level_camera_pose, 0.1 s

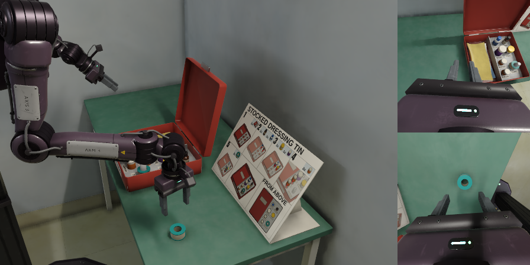R -72 757 847, 0 100 0, -78 0 -63, 70. L -350 605 1403, 69 71 12, 18 0 -98, 24. Base. Camera 868, 0 51 86, 100 0 0
R482689462500600500422500437070 L413651601569571512518500402024 B500500500

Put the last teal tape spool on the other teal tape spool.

R483693459500600499422500437070
